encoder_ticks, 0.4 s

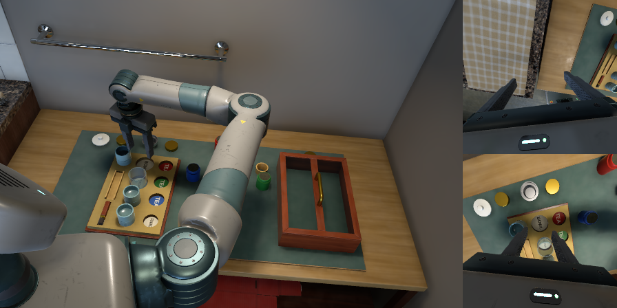R joints 87 36 -90 97 -97 90 -76, 645 -201 112, 6 -6 -100, -67 -74 1, 64. L joints 99 42 -83 90 -83 103 -131, 648 275 280, 0 0 -100, 0 -100 0, 128. Torso joints 688. Base. Camera -227 -185 1015, 64 -24 -73, -27 -96 8
3039,2459,1020,3156,941,3067,1180,64,3176,2525,1105,3073,1102,3221,562,128,688,0,0,2048

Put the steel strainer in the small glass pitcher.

3015,2376,1034,2809,979,3036,868,68,3177,2525,1105,3074,1103,3222,563,128,688,0,0,2048
